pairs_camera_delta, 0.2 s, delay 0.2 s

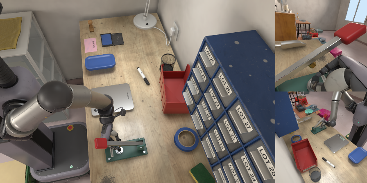R -89 241 856, 54 72 44, -54 70 -47, 5, tips 12 25 104, 13 50 106, 6 37 55, -8 34 50. Camera 909, 3 -54 -84

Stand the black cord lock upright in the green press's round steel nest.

position x=+5 y=+9 z=+0 rotation rx=+0.1 ry=+0.3 rz=+0.7 grip=-5 thumb thumb_x=+1 thumb_y=+7 thumb_z=-2 index index_x=+1 index_y=-8 index_z=-2 middle middle_x=+0 middle_y=+1 middle_z=-1 ring ring_x=+0 ring_y=+1 ring_z=-1
